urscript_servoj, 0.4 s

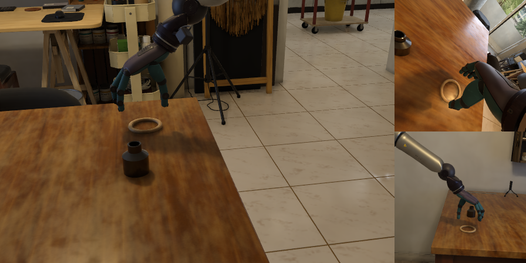R joints 1 68 38 67 -37 21 -10, 683 286 864, 2 -1 -100, 69 72 1, 82, tips 15 -2 124, 21 95 126, 4 95 125, -12 95 122, -27 95 107. Torso joints 707. Camera 31 962 1227, 54 -73 -42, -81 -59 -2
servoj([0.0091, 1.1875, 0.6694, 1.1631, -0.6401, 0.3715, -0.1762])
rq_move(37)
set_thumb([0.015, -0.002, 0.124])
set_index([0.021, 0.095, 0.126])
set_middle([0.004, 0.095, 0.125])
set_ring([-0.012, 0.095, 0.122])
set_little([-0.027, 0.095, 0.107])
set_torso([0.707])

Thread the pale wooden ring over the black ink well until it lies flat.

servoj([0.0382, 1.2040, 0.6968, 1.1503, -0.6383, 0.3875, -0.2205])
set_index([0.021, 0.096, 0.126])
set_little([-0.027, 0.095, 0.106])
